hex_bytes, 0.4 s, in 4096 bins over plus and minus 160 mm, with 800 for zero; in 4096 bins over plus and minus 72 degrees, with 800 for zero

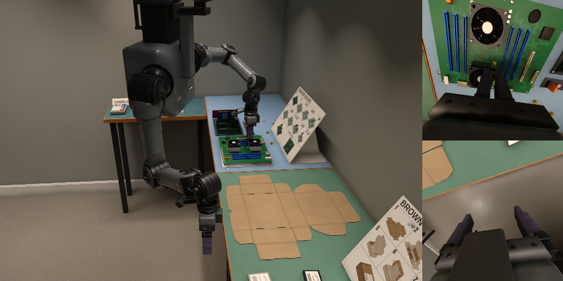R -19 798 886, 0 100 0, -4 0 -100, 94. L 191 805 1670, 0 100 0, -6 0 100, 14. Base. Camera 897, -1 45 90, 100 1 0

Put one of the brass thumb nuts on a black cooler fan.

8008008008008008000007FC80084B800800800E50800800800
